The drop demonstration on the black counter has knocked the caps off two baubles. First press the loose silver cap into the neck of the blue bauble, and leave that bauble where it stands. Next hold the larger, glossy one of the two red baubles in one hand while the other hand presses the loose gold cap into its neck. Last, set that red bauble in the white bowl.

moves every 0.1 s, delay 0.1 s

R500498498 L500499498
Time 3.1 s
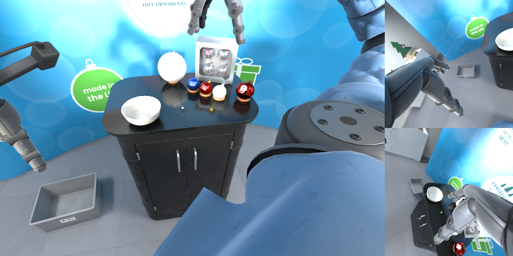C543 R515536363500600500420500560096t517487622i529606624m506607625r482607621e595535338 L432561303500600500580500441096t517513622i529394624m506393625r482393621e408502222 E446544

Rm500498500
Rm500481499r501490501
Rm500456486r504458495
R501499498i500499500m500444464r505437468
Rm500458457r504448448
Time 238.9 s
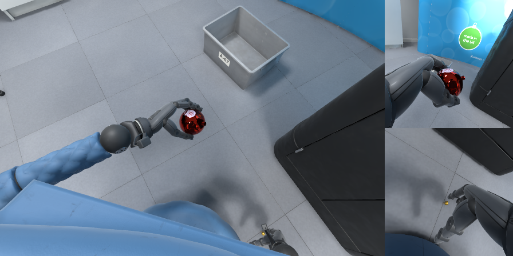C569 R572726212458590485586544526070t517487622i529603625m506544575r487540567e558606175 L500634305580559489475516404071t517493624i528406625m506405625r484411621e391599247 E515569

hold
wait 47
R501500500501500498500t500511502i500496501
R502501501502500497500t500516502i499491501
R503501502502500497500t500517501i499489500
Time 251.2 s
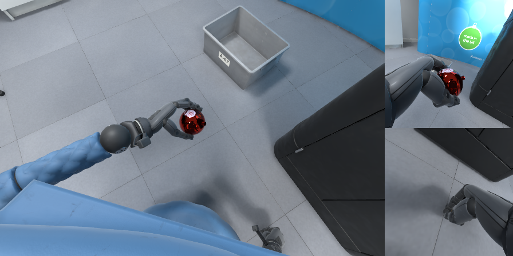C569 R577737216478597496593522531000t515541623i524549624m506544568r487542560e555611192 L500634305580559489475516404071t517493624i528406625m506405625r484411621e391599247 E515569

Rt503508497i500492497m500501498r500500498
Rt503509497i499491496r500501498
Rt503510497i499491496m500501498r500501498
R500498500t503507498i499495498m500500498r500500498
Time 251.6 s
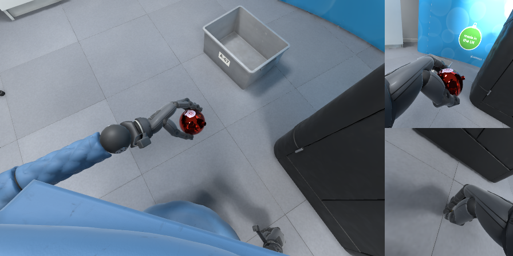C569 R577736216478597496593522531000t514541623i524548624m506545566r487542558e554611190 L500634305580559489475515404071t517493624i528406625m506405625r484411621e391599247 E515569

R501497500t503501499i500501500m500499500r500499501
R500496500t502491500i501511501m500499505r500499505
R500496499t502485501i502518501m500500506e502499495
R500497500t501486501m500500506r500499506e505499495
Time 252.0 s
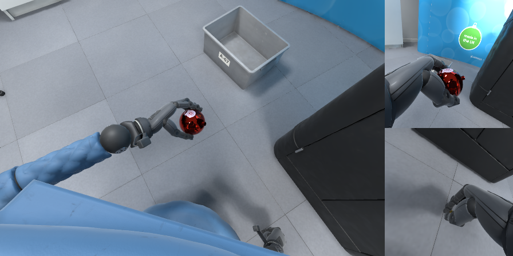C569 R577735216478597496593522531000t516537622i524553624m506544568r487541560e552610189 L500634305580559489475516404071t517493624i528406625m506405625r484411621e391599247 E515569

R500497500m500500506r500499505e504500497
Rr500499504e503500498
Rt501499500
hold
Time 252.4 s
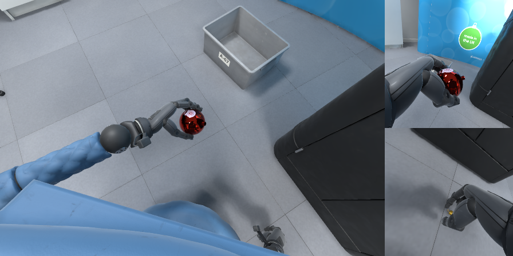C569 R577735216478598496593522531013t516526623i525567625m506544574r487540566e554610186 L500634305580559489475516404071t517493624i528406625m506405625r484411621e391599247 E515569

hold
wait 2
R501499500501504500500t500505500i499494500
R502499499501509500500e503500501
R503499498501513501500
